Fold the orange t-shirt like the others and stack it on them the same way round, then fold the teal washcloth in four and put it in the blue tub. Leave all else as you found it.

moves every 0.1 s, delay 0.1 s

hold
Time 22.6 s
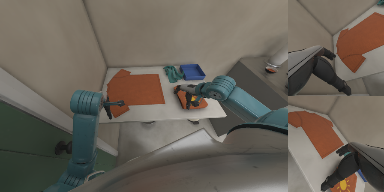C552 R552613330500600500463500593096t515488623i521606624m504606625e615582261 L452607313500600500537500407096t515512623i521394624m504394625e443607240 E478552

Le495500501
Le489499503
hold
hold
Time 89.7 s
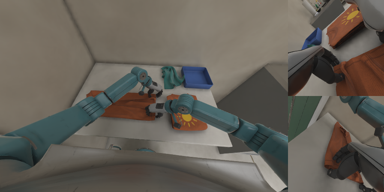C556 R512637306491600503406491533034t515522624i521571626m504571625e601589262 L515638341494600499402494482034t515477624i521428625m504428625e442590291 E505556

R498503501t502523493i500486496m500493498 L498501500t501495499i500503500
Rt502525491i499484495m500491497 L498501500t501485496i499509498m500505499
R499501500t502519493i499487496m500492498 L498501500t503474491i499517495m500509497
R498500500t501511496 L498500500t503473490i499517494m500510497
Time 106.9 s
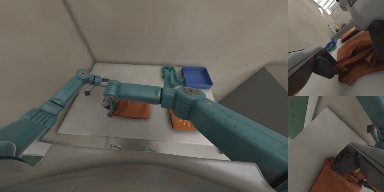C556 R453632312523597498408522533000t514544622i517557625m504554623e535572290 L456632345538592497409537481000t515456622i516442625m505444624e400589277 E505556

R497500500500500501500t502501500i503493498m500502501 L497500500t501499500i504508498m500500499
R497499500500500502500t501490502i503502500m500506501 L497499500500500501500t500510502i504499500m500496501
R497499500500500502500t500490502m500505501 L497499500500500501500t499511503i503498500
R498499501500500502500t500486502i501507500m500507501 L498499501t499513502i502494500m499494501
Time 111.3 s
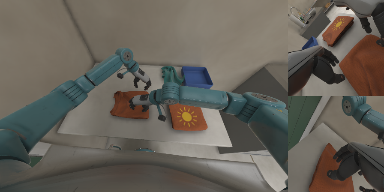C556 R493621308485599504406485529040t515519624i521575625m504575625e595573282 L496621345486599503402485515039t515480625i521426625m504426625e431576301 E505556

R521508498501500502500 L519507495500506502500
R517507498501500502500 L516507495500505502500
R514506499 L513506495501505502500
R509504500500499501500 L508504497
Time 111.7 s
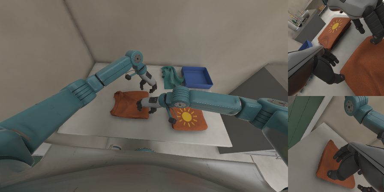C556 R501624307482598506406481528040t515519624i521575625m504575625e602573277 L503624343482598504404482523039t515480625i521426625m504426625e439576302 E505556

hold
R500500500500500500500
R499500500
hold
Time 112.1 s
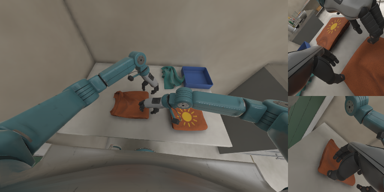C556 R503625307481598505406481528040t515519624i521575625m504575625e603572277 L505625342482598505405481525039t515480625i521426625m504426625e439576302 E505556

R500501500 L499501500
R499506500 L497506500
R498512500500500501500 L496511501
R498516500 L496516501499500499500
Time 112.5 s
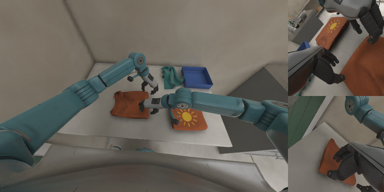C556 R502626307481598505406481528040t515519624i521575625m504575625e602573277 L504626342482598505405481525039t515480625i521426625m504426625e439576302 E505556

R499518500501500502500 L497518501
R499518500 L498518500
R500515500 L500515499
R500510500 L500510500
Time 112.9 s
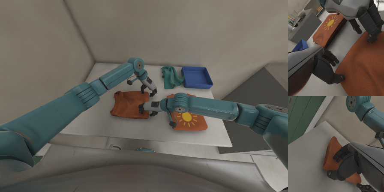C556 R502634307479598506406478528040t515519624i521575625m504575625e601576275 L503634343483598504405482525039t515480625i521426625m504426625e439578300 E505556

R500505500 L500505500
R500503500 L500503500
R500503500 L500503500
R500503500 L500503500
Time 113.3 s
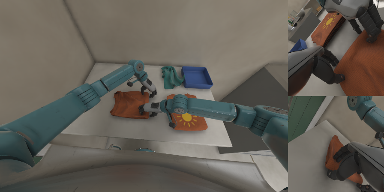C556 R502636307479598506406478528040t515519624i521575625m504575625e600578275 L503636343483598504405482525040t515480625i521426625m504426625e440579299 E505556

R500503500 L500503500
hold
Lt501501500
hold
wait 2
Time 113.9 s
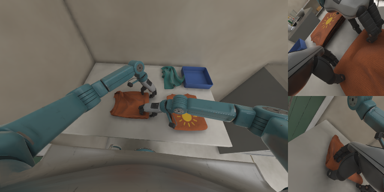C556 R502636307479598506406479528040t515520625i521575625m504575625e600578275 L503637343483598504405482525040t515481624i521426625m504426625e440580299 E505556

hold
Rt500499501
hold
Lt500500499
Rt500501500 Lt500498500
R499503500t500505499i500498500m500499500 L499501501501500502500t500494500i500503500m500502500
R499502500500500501500t501512497i500494499m500496499 L499501501501500503500t500496500i500504500m500504500
R498502500500500503500t502521495i499488498m500493498 L499501500t500493499i500505500
R499501501501500503500t503528491i499482496m500490498 L498501500500500502500t501482495i499512497m500507498
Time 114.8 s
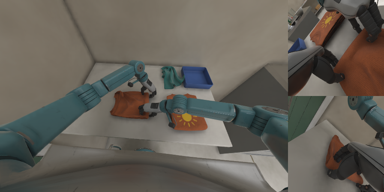C556 R502637307479598506406478528033t515524624i521573625m504573625e600578275 L503637343480598505405480525034t516477624i521428625m504427625e441579300 E505556

R499501501501500503500t502522492i499484496m500491498 L498501500501500503500t502472491i499518495m500510497
R499501500501500503500t501515495i500487497m500492499 L499500501501500503500t502475491i499517495m500510497
R499501500501500503500t501509497i500490497 L499500501501500503500t501485495
R499501500501500503500t501509497i500490497m500494499 L499500501501500503500m500505499
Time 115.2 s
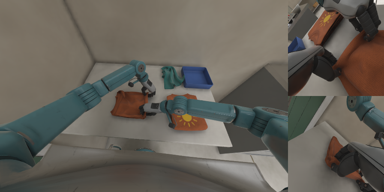C556 R501637308475596508408473527005t516543619i520562623m504565623e600579274 L502637343477597506406476525006t516459620i520440623m504437623e441579300 E505556

R499501500501500504500t501507498i500491497 L499500501501500504500t501490497i500509498m500504500
R499501500501500505500 L498501501501500505500t501489496i500510497m500505499
R499501500501500505500t501507498i500491498 L499501500501500505500t501489496i500510497m500505499
R499501500501500506500t502514495i499487496m501493498 L499501500501500505500t501487495i500512496m500506498
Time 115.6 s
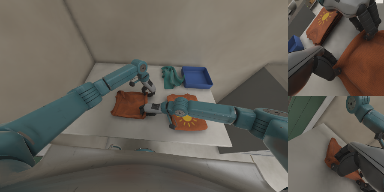C556 R500637308468594509410467527005t516542620i521561624m504563624e601579273 L501637343470595508408469524004t516459621i520440623m504439623e443578301 E505556

R499502500502500507500t502515494i499487496 L498501501502500506500m500505499
R499501501502500506500m500493498 L498501501502500506500i500511497
Rt502513495m500493498 Lt501488496
Rt501511496i500488496 Lt501489496i500510497
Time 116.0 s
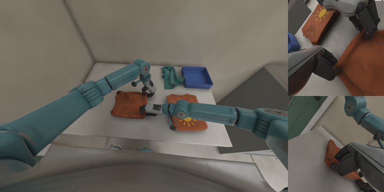C556 R499637308461591511413459526003t516543621i521561624m504562624e602578273 L500637343464593510410462523004t517460621i521441624m504440624e444577301 E505556

R500501500t501509497i500489497 Lt500490497i500509497
Rt502514494i499487495m500493497 Lt501487495i499511496m501506498
Ri499486495m500493497 Lt501486495
Rt502517493i499485494m500492497 Lt501483493i499513495m500507498
Rt503520491i500483493m501491497 Lt502478491i499516494m500508497
Lt502478489i499517493
Rt503520490i499482493m501490496 Lt502477489i499518493m501509496
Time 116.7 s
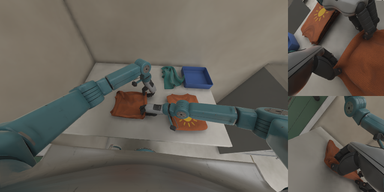C556 R499637308460591512413458526003t516543621i521560625m504561625e602577273 L500637343463592510411462523003t517460622i520441624m504441624e445576301 E505556

Rt502521490
hold
Rm500489496 Lt502476489i500519492m500509496
hold
Ri500481493
Rt503522490i500481492
Lm501510496
Ri500481492
Rm500489495
hold
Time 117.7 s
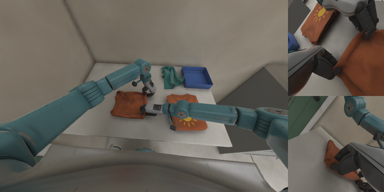C556 R499637308460591512413458526002t516543622i521560625m504561625e602577273 L500637343463592510411462523003t516460622i519441625m505442625e445576301 E505556

Rt503523489m501488495
hold
R499500500 L500500500500500499500
R498495500499500498500 L499495500499500497500
R497489500499500496500 L497489501498500495500
R497485500499500496500 L496485501499500495500
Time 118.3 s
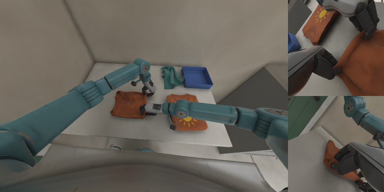C556 R499634308463592511412461526002t516542622i522560625m505560626e602578272 L500634343467594509409465524003t516459622i519441625m505442625e443576301 E505556

R497482500499500496500 L497483500499500496500
R497480501499500496500 L497481500499500496500
R496479501499500495500i498480492 L497479501499500496500
R496478500498500495500 L496477501499500495500
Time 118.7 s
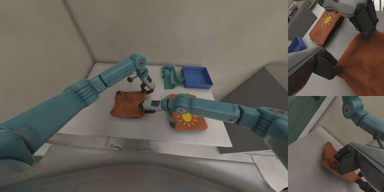C556 R498626308469594509409467527002t516542622i522560625m505560626e602577274 L499626343473596507407472524003t516459622i519441625m505442625e438575302 E505556

R496476500498500495500 L495476501498500495500
R496474501498500494500 L496475501498500495500
R495474500498500494500 L496474501498500495500
R495473500498500494500 L495473501499500494500i501520492
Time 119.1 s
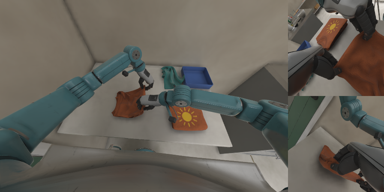C556 R497617308476597507407475527002t516542622i521559625m505560625e600574278 L497617344479598506406478525002t516459622i519441625m505442625e435574303 E505556

R495472501498500494500t503524488 L495472500498500494500
R494471501498500493500 L495472500498500494500t502476489e489491504
R495471501498500493500e488478519 L495472501498500494500
R495471500498500493500e488476518 L495472501498500494500t501475488m500511495
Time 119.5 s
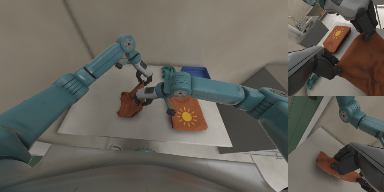C556 R495605308485599504405484528002t516542622i521559625m505559625e596567284 L496605344488599503404487525003t518460623i524442625m505442625e430571304 E505556

R495471500498500494500m500489495 L495471500498500494500
R495472500498500494500 L495471500499500494500
R495473501498500493500 L495472501499500494500
R495473501498500493500t503525488 L496474501498500495500
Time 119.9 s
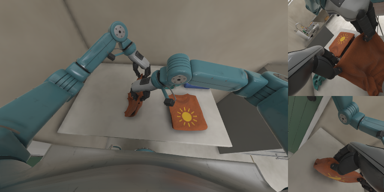C556 R493592309496600501404496529002t516542622i521559625m504559625e589556293 L494592344498600501403498525002t518459623i524442625m505442625e426567305 E505556

R495473501498500494500 L495475501498500495500
R495475501498500495500 L495475501498500495500
R496477500499500495500 L496476500498500495500i496520491
R496478500499500495500i499480491m500489495 L497478500499500495500
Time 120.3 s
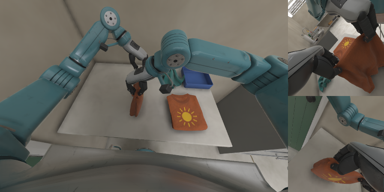C556 R491582309503600499404503529002t516542623i521559625m504559625e585549297 L492582344504600499403504525002t518459623i523442625m505442625e425564306 E505556

R496479501499500495500 L497480501499500496500
R496481501498500495500 L497481501499500496500
R497483500499500496500i495482492 L497483500499500496500
R498485500499500497500 L497485500499500497500
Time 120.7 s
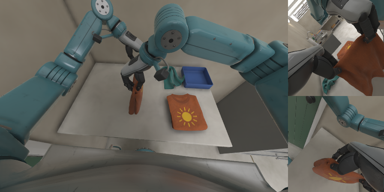C556 R490574309510599497405511529002t517541623i525557625m503559625e579541299 L491574344511599497404511525002t516459622i519441625m505442625e424562307 E505556

R498488500499500498500 L498488500499500498500
R499493500i499481491 L499493500
R499498500500500499500m502489495 L500498500500500499500
R500500500
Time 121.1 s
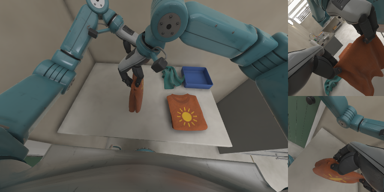C556 R490570309513599496405514528002t516541623i524558625m503558625e576538300 L491570344513599496404514525002t516459622i519441625m505442625e424560307 E505556

Rt502526487i495482492
hold
hold
hold
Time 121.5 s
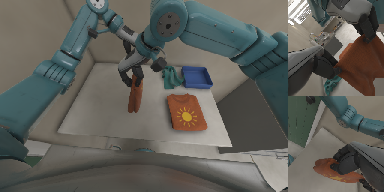C556 R490570309513599496405514528002t516541623i522558625m505558625e576537300 L491570344514599496404514525002t516459622i519441625m505442625e424560307 E505556

hold
hold
hold
hold
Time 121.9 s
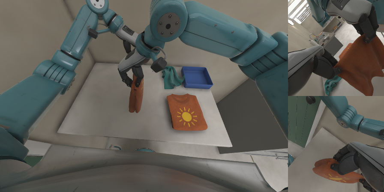C556 R490570309513599496405514528002t515541623i522558625m505558625e576537300 L491570344514599496404514525002t516459622i519441625m505442625e424560307 E505556

hold
hold
hold
hold
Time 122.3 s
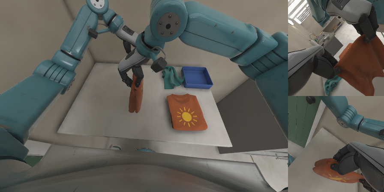C556 R490570309513599496405514528002t515541623i522558625m505558625e576537300 L491570344514599496404514525002t516459622i519441625m505442625e424560307 E505556

hold
hold
hold
hold
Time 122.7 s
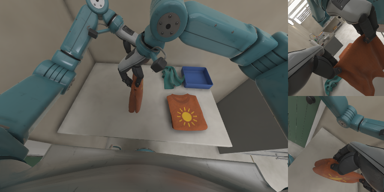C556 R490570309513599496405514528002t515541623i522558625m505558625e576537300 L491570344514599496404514525002t516459622i519441625m505442625e424560307 E505556

hold
hold
hold
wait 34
R504500502500498500500 L501499503500498500500
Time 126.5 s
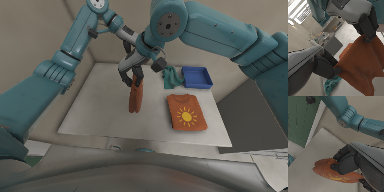C556 R490570309513599496405514528002t515541623i522558625m505558625e576537300 L491570344514599496404514525002t516459622i519441625m505442625e424560307 E505556

R507500504500496500500 L503499505500496500500
R510499506500496500500 L504499506500495499500
R512499506500496499500 L505499506500495499500
R513499507500495499500 L505499507500494500500
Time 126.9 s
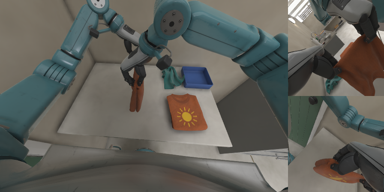C556 R492570310513599497404514524002t515541623i522558625m505558625e578538300 L492569346514599497403514521002t516459622i519441625m505442625e424560308 E505556

R514499507500493499500 L506499507500493500500
R516499509500493498500e510498497 L506499508500492499500
R517499509500493498500e510497497 L507499508501492499500
R518499510501492499500 L507498509501492499500
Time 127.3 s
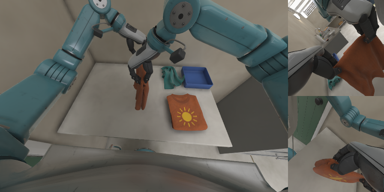C556 R499569314516599498402516514002t515541623i522558625m505558625e583538298 L494569349515599499402515510002t516459622i519441625m505442625e425560308 E505556

R519498511501492499500 L507498509500491499500
R520498512500492498500 L508498509500491499500
R520499513500491498500 L508499509500490500500
R521499514500490498500 L509498510501490500500
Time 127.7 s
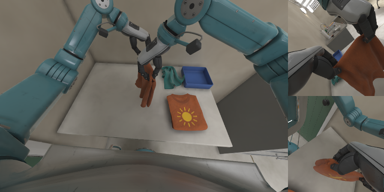C556 R506568318517598501402517504002t516541623i522558625m505558625e586538297 L497568352516599501401516499002t516459622i519441625m505442625e426559308 E505556

R523498514500490499500 L510498510501490499500
R523498515501490499500 L510498510500489499500
R523499516501490498500 L510498510500488499500
R523499516500490498500 L510498509501488499500
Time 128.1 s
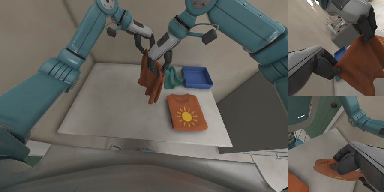C556 R517567326519598505403519488002t516541623i522558625m505558625e589539296 L502567357516599504403516482002t515459622i519441625m505442625e429559309 E505556

R524498517500489498500 L511498509501489499500
R524498517501489498500 L511498509500489499500
R523498517501489498500 L511498509500489499500
R523498517501490498500 L511499508501489499500
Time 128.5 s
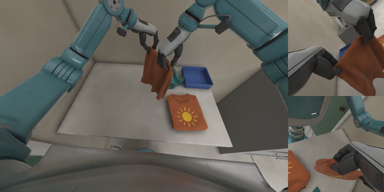C556 R527567333520598508406522473002t516541623i522558625m505558625e589538296 L507566361517598507408518466002t515459622i519441625m505442626e432558309 E505556

R522498517501490498500 L511499508501489499500
R522498517500490498500 L511498507501489499500
R521498517500490498500 L511498507500489500500
R520498517501490498500 L511498507500489499500
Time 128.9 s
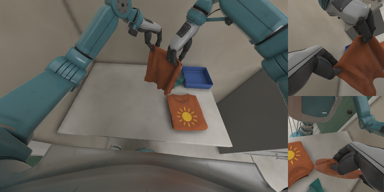C556 R537566340521597511412524459002t516541623i522558625m505558625e587536296 L511566365516598510415519451002t515459622i519442625m505442626e435558309 E505556

R519499516501491498500 L511498507500490499500
R518499516501491498500 L510498506501491499500
R517498515501492498500 L510498505501491500500
R516498514501492498500 L510499505501491500500
